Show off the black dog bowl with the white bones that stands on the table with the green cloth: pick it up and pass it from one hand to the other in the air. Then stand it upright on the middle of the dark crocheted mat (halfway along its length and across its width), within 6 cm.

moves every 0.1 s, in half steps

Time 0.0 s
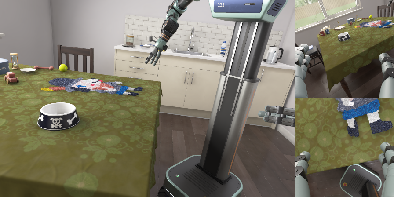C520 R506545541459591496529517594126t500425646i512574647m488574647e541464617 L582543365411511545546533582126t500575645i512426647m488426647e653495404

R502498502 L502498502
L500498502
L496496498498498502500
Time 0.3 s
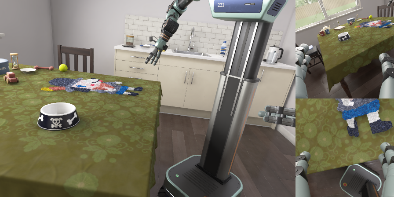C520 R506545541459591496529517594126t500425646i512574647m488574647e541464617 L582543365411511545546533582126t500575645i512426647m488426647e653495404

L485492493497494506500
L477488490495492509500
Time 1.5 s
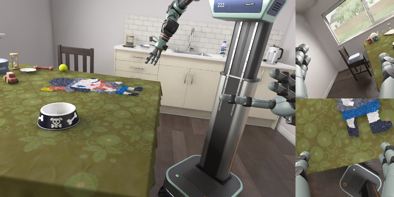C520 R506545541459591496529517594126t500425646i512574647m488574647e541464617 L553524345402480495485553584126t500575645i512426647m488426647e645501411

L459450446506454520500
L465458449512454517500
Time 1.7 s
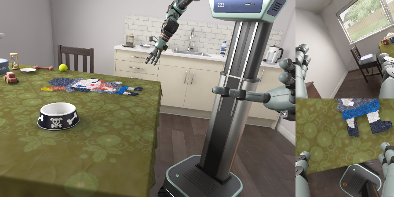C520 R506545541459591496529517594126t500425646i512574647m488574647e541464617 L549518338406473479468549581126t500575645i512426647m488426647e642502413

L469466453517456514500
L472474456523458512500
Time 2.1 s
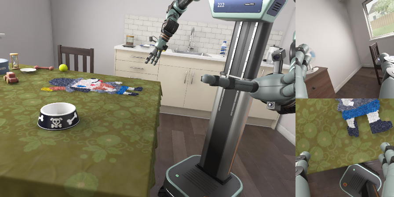C520 R506545541459591496529517594126t500425646i512574647m488574647e541464617 L542513327421474444439530573126t500575645i512426647m488426647e637505418

L469510489538474500500
L464516501542482498500
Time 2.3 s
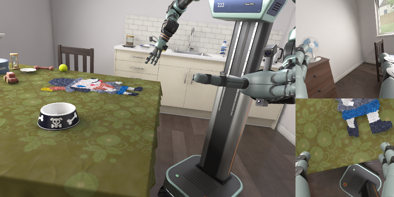C520 R506545541459591496529517594126t500425646i512574647m488574647e541464617 L538515326426483435432520571126t500575645i512426647m488426647e634506421

L457522514544488496500
L452520525541496492500
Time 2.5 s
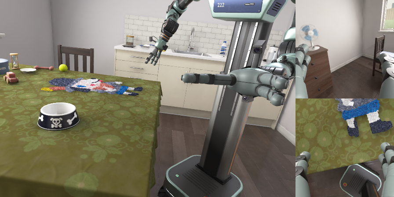C520 R506545541459591496529517594126t500425646i512574647m488574647e541464617 L534517327428492431430512571126t500575645i512426647m488426647e631507424

L444516527539502490500
L442506526535508487500
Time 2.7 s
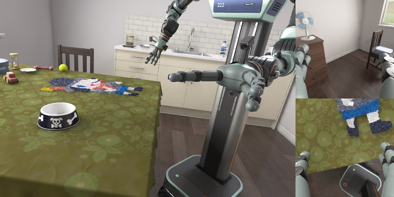C520 R506545541459591496529517594126t500425646i512574647m488574647e541464617 L526520331427508432432502573126t500575645i512426647m488426647e627507425

L441498530531512485500
L441494534527516483500
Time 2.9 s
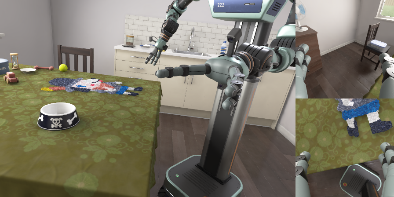C520 R506545541459591496529517594126t500425646i512574647m488574647e541464617 L520520334425519437435498576126t500575645i512426647m488426647e623506425

L443490539527518483500
L448486545525520486500
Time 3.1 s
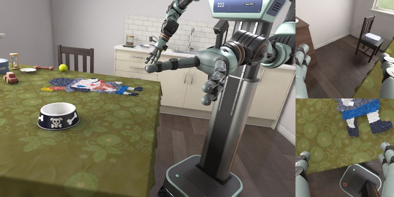C520 R506545541459591496529517594126t500425646i512574647m488574647e541464617 L513519338422529444441494580126t500575645i512426647m488426647e619504425

L453482551523522486500
L457480552519522488500
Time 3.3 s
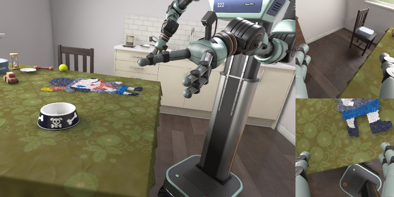C520 R506545541459591496529517594126t500425646i512574647m488574647e541464617 L508517344420537453447491584126t500575645i512426647m488426647e615502424

L463478552517522488500
L469478551515522491500
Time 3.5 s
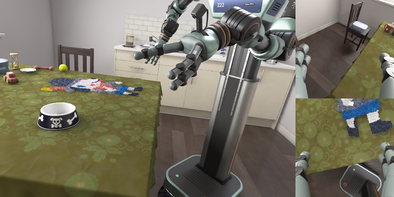C520 R506545541459591496529517594126t500425646i512574647m488574647e541464617 L504515350418543462453488588126t500575645i512426647m488426647e612501424

L471474551513522491500
L476478548511520493500
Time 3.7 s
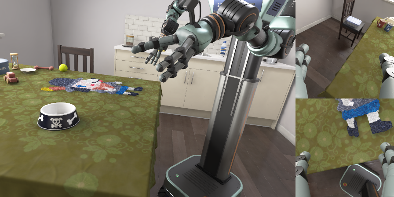C520 R506545541459591496529517594126t500425646i512574647m488574647e541464617 L501514354417546469458486590126t500575645i512426647m488426647e610499424

L482478542509520493500
L487480537508518495500
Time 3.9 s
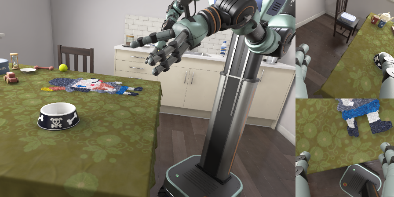C520 R506545541459591496529517594126t500425646i512574647m488574647e541464617 L498511360416550478466483592126t500575645i512426647m488426647e608498424

R502498500 L491482529506514495500
L494486525506510497500
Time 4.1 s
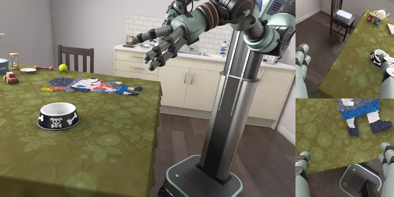C520 R506545541459591496529517594126t500425646i512574647m488574647e541464617 L497510363416551483470482594126t500575645i512426647m488426647e606497424

L498490516504508498500
L499494510
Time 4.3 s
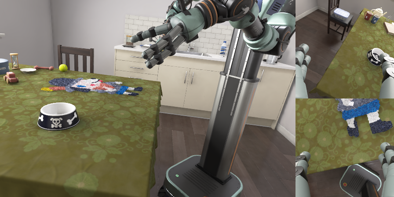C520 R506545541459591496529517594126t500425646i512574647m488574647e541464617 L497509365416552485472481594126t500575645i512426647m488426647e606497424

L500496504
hold
hold
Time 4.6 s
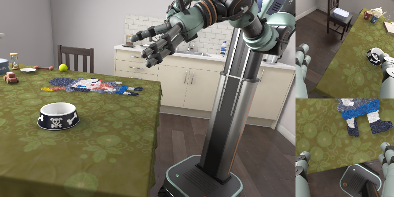C520 R506545541459591496529517594126t500425646i512574647m488574647e541464617 L496509365416552486472481594126t500575645i512426647m488426647e605497424

hold
L504498500
L506496499
L508496499
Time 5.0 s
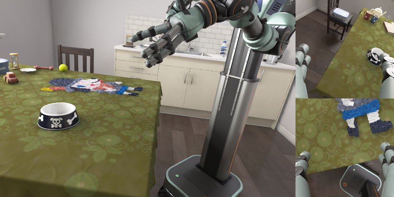C520 R506545541459591496529517594126t500425646i512574647m488574647e541464617 L497509365416552486472481594126t500575645i512426647m488426647e605497424

hold
hold
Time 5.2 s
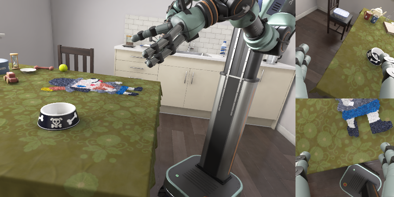C520 R506545541459591496529517594126t500425646i512574647m488574647e541464617 L497509365416552485472481594126t500575645i512426647m488426647e606497424

hold
R490500499494512503500t500502500i500499500m500499500
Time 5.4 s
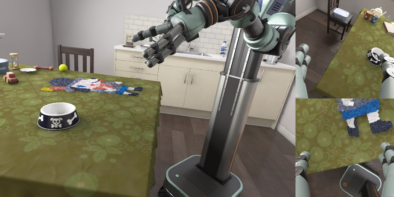C520 R506545541459591496530517594126t500425646i512574647m488574647e541464617 L497509365416552486472481594126t500575645i512426647m488426647e606497424

R474500496486528505500t500506503i500495502m500495502
R455500496477544508500t500504500i500498500m500498500
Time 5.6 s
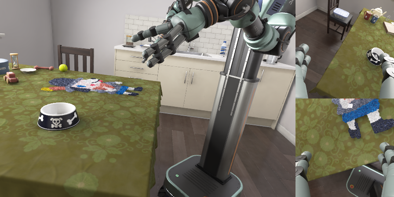C520 R502546541456590496541524588126t500428647i512571647m488571647e542466617 L497509365416552486472481594126t500575645i512426647m488426647e606497424

R443500493471556511500t500508503i500494502m500494502
R431502492461568514500t500499498i500499499m500499499
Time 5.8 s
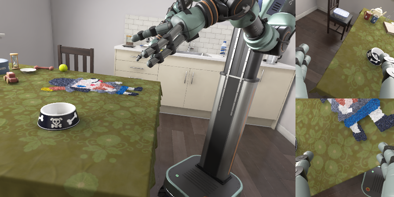C520 R495546540452588496558536573120t500432648i512569648m488569648e542468616 L497509365416552486472481594126t500575645i512426647m488426647e606497424

R425502491455578514500t500501498i500498499m500498499
R425498491451578513500i500499499m500499499
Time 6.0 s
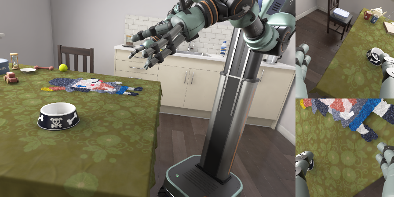C520 R488546539448585496570546555120t500431646i512568647m488568647e544473614 L497509365416552486472481594126t500575645i512426647m488426647e606497424

R423498489447580513500t500503499i500497499m500497499
R425498491445580511500t500504500i500496500m500496500
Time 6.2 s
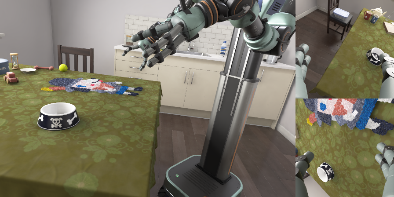C520 R480546538443582496579557522118t500432645i512567647m488567647e544478611 L497508365416552485472481594126t500575645i512426647m488426647e606497424

R427496489441582512500t500504500
R430496486439578512500t500503500i500496500m500496500
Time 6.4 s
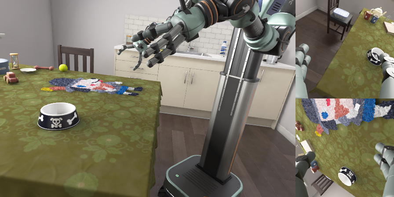C520 R471546537438579497578561485112t500435646i512565647m488565647e545483607 L497509365416552485472481594126t500575645i512426647m488426647e606497424

R434496486439574510500t500503500i500496500m500496500
R438496486438570508500i500496500m500496500
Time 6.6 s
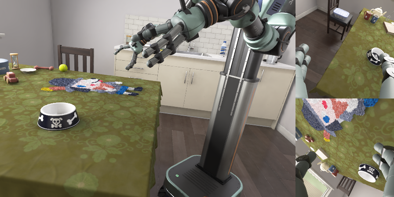C520 R462546535434575497563553444107t500437646i512561647m488561647e544487603 L497509365416552485472481594126t500575645i512426647m488426647e606497424

R440496484438570508500t500506500i500496500m500496500
R442496483436568508500t500503500i500496500m500496500
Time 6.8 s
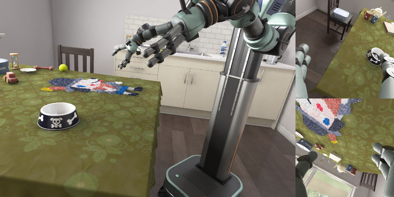C520 R457546534432573497549543424104t500439646i512560647m488560647e544492598 L497508365416552485472481594126t500575645i512426647m488426647e606497424

R446494479436566508500t500506500i500496500m500496500
R445494475432568506500i500496500m500496500
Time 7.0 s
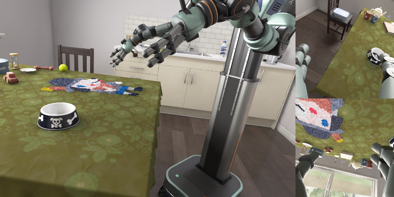C520 R449545531429570497522518404097t500442646i512557647m488557647e543495594 L497509365416552485472481594126t500575645i512426647m488426647e606497424

R447494471430566505500t500506500i500496500m500496500
R449496469428566505500t500507500i500496500m500496500
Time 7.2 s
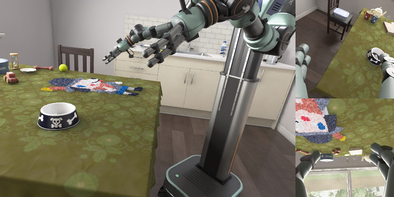C520 R444545528427569497503499400093t500445646i512555647m488555647e541499588 L497508365416552485472481594126t500575645i512426647m488426647e606497424

R453494466430562503500t500505500i500496500m500496500
R458494462432560502500t500506500i500496500m500496500
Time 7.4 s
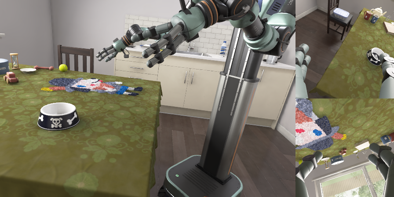C520 R437545524426567496476468408086t500449646i512553647m488553647e540502582 L497509365416552485472481594126t500575645i512426647m488426647e606497424

R460492458430558503500t500503500i500496500m500496500
R461492453430558501500t500505500i500496500m500496500
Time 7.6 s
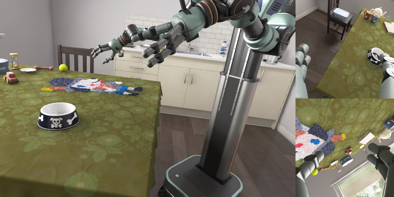C520 R433544519424565496458446427082t500451646i512550647m488550647e538504575 L497509365416552485472481594126t500575645i512426647m488426647e606497424

R461490449430556501500i500492500m500492500
R463488445430554499500t500505500i500496500m500496500
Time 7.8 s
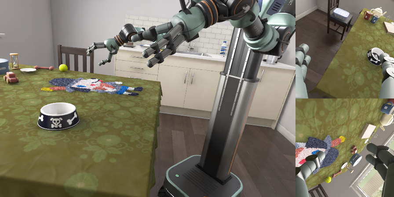C520 R429544515424565495448434446077t500453646i512548647m488548647e536506568 L497509365416552485472481594126t500575645i512426647m488426647e606497424

R466486439425554497500i500495500m500495500
R468482435425554497500t500505500i500495500m500495500
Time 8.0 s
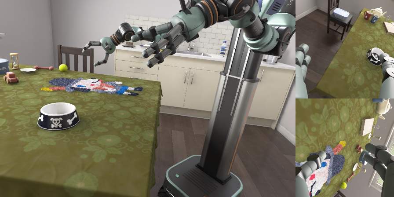C520 R424542506423564492438423485071t500456646i512545647m488545647e534506561 L497509365416552485472481594126t500575645i512426647m488426647e606497424

R472482434429550497500
R473480430429548495500t500504500i500495500m500495500
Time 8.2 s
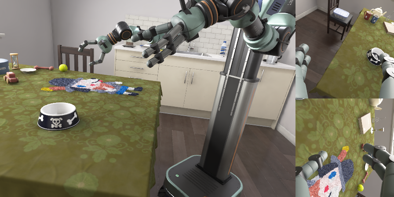C520 R421541499423563490437424516066t500459646i512542647m488542647e531506554 L497509365416552485472481594126t500575645i512426647m488426647e606497424

R477476426429546495500t500504500i500495500m500495500
R478470418425548493500t500505500i500495500m500495500
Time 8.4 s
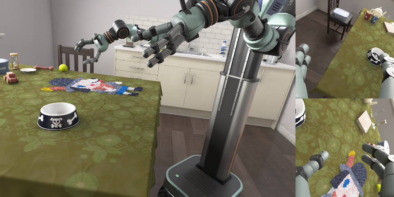C520 R418538491422561487441434547061t500461646i512539647m488539647e529505547 L497509365416552485472481594126t500575645i512426647m488426647e606497424

R480468414425548491500t500505500i500495500m500495500
R484464411429544489500t500503500i500498500m500498500
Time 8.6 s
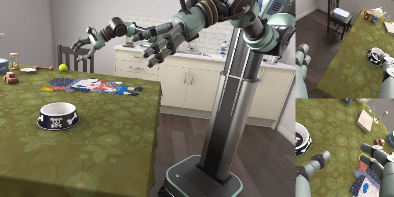C520 R416535481422560484449453572055t500464646i512536647m488536647e527504539 L497509365416552485472481594126t500575645i512426647m488426647e606497424

R488462413431540488500t500508499i500493499m500493499
R490458415433538488500t500503500i500498500m500498500
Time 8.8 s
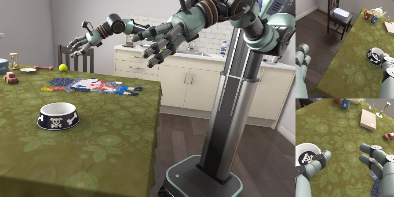C520 R415532474422560481456469584052t500466646i512535647m488535647e525501532 L497509365416552485472481594126t500575645i512426647m488426647e606497424

R494458416435536488500t500499500
R497462428447528489500
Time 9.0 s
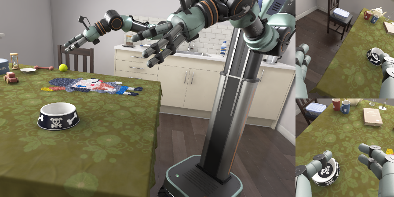C520 R414528465422558478468492594049t500468645i512534647m488533647e524499525 L497509365416552485472481594126t500575645i512426647m488426647e606497424

R501468442459522492500
R502476460469516493500t500499500
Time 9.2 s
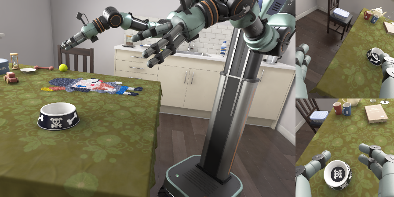C520 R413524456422557475477512597051t500465646i512534647m488534647e523496521 L497509365416552486472481594126t500575645i512426647m488426647e606497424

R503482472477510494500
R503488488488504497500
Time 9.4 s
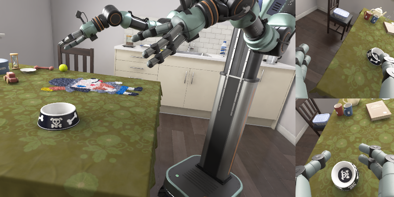C520 R413522454422557473480519596051t500465646i512534647m488534647e522495519 L497509365416552486472481594126t500575645i512426647m488426647e606497424

hold
hold
hold
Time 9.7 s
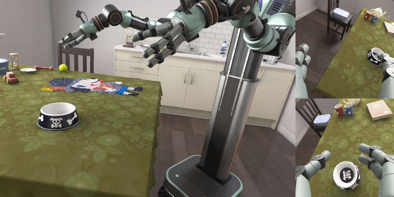C520 R413522454422556473481520596051t500465646i512534647m488534647e522495519 L497509365416552486472481594126t500575645i512426647m488426647e606497424

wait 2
R504496504
hold
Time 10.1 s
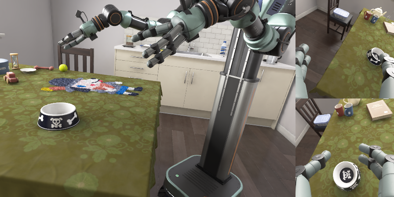C520 R414522454422556473480520596051t500465646i512534647m488534647e522495519 L497509365416552486472481594126t500575645i512426647m488426647e606497424

hold
hold
R502500502 L502500502
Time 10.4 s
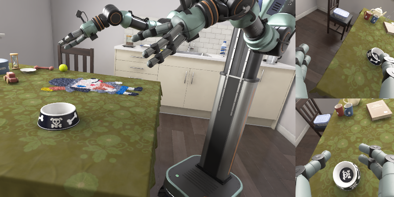C520 R414522454422556473480519596051t500465646i512534647m488534647e523495519 L497509365416552486472481594126t500575645i512426647m488426647e606497424

R502506502e497506494 L502508502e496506496
R502518502e497518494 L502518502e496518496
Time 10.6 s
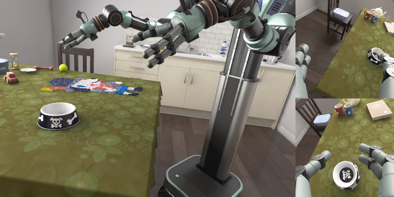C520 R414523454422556473480519596051t500465646i512534647m488534647e523496519 L497509365416552486472481594126t500575645i512426647m488426647e606498424

R502528502e497530494 L502528502e496530496
R502536500e497536494 L500536502e496536496
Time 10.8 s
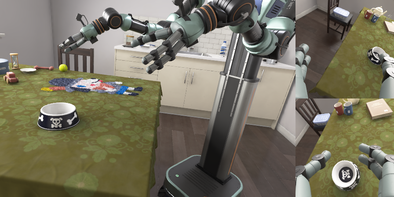C520 R414526454422556473480519596051t500465646i512534647m488534647e523499519 L497513365416552486472481594126t500575645i512426647m488426647e606501424

R502546500e498540496 L502546502e498540498
R502552502e498540496 L502552502e500542498
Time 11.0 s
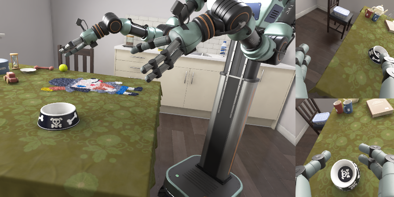C520 R414531454422556473480519596051t500465646i512534647m488534647e523504519 L497518365416552486472481594126t500575645i512426647m488426647e606506424

R502546502e498540496 L502548502e498540498
R502540502e498538496 L502542502e498540496
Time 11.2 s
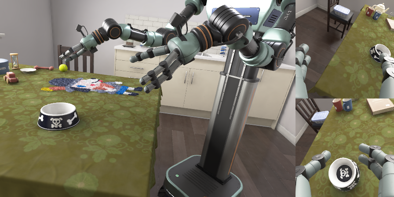C520 R414537454422556473480519596051t500465646i512534647m488534647e523508519 L497524365416552486472481594126t500575645i512426647m488426647e606511424

R502538502e498538496 L502538502e498538496
R502540502e498538496 L504540500e498538496
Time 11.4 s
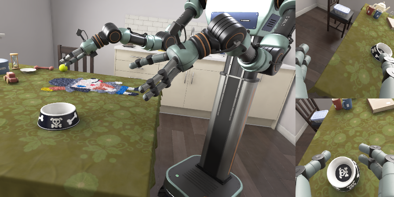C520 R414540454422556473480519596051t500465646i512534647m488534647e523513519 L497527365416552486472481594126t500575645i512426647m488426647e606515424

R502538502e498538496 L502538500e498538496
R502538502e498538496 L502538502e498538496
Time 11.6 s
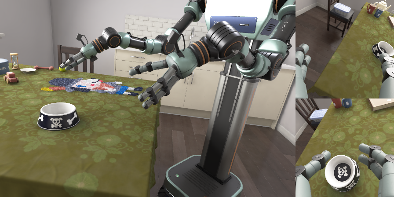C520 R414546454422556473480519596051t500465646i512534647m488534647e523517519 L497532365416552486472481594126t500575645i512426647m488426647e606519424

R502536502e498538496 L502538502e496538496
R502538502e498538496 L502540502e498540496
